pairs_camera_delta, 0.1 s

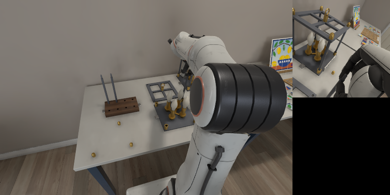R 258 -129 807, -4 57 82, 92 -30 26, 0, tips 25 50 154, 26 78 157, 9 64 89, -14 61 79, -31 59 72. Base. Head -14 43. Camera 1497, 0 -73 -68

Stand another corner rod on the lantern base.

position x=+0 y=+0 z=+0 rotation rx=+0.0 ry=+0.0 rz=+0.1 grip=+1 thumb thumb_x=+0 thumb_y=-1 thumb_z=+0 index index_x=+0 index_y=+1 index_z=+0 middle middle_x=+0 middle_y=+0 middle_z=+0 ring ring_x=+0 ring_y=+0 ring_z=+0 little little_x=+1 little_y=+0 little_z=+0 | base forward=+0 left=+0 turn_left=+0.0
